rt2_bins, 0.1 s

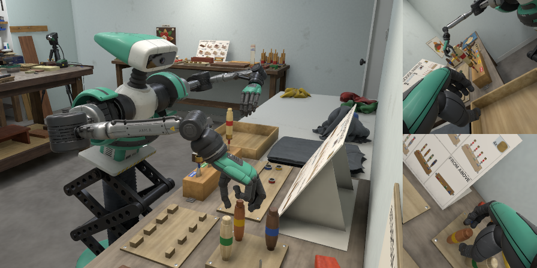R 656 -363 112, 0 0 -100, 94 34 0, 38, tips 15 20 124, 24 73 126, 6 73 125, -10 40 66, -21 39 60. L 427 291 149, 3 -34 -94, -8 94 -34, 34, tips 15 -22 125, 21 -71 125, 4 -71 126, -12 -72 122, -27 -74 109. Base. Camera 901 -1038 524, -43 84 -32, 89 45 0

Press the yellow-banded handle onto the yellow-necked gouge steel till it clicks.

0 127 128 124 128 128 128 153 128 128 128 128 128 128 128 128 128 128 128 128 128 128 128 128 128 128 128 128 128 164 128 128 128 128 128 128 128 128 128 128 128 128 128 128 128 128 128 128
